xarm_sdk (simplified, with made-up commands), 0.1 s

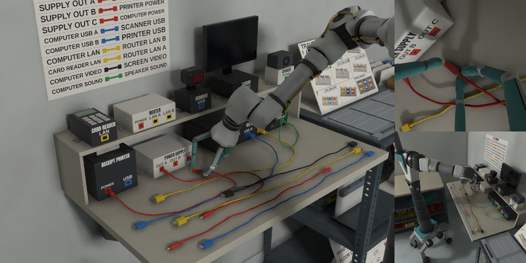R 594 -366 867, 46 -6 -89, -88 10 -46, 25, tips 0 -40 200, 7 4 199, -8 4 200. Base. Camera 107 860 1621, 35 -84 -42, -93 -38 -1
arm.set_servo_cartesian([594.0, -366.4, 867.1, -152.5, -0.3, -96.8])
arm.set_gripper_position(123)
arm.move_thumb(0.0, -39.9, 199.6)
arm.move_index(7.1, 4.2, 199.2)
arm.move_middle(-7.8, 4.4, 199.7)
base.move(0.0, 0.0, 0.0)

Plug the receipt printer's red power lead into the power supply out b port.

arm.set_servo_cartesian([594.1, -365.8, 870.6, -140.7, 0.1, -96.9])
arm.set_gripper_position(125)
arm.move_thumb(0.0, -40.4, 199.4)
arm.move_index(7.0, 3.9, 199.0)
arm.move_middle(-7.7, 4.4, 199.6)
base.move(-0.1, 0.1, 0.0)
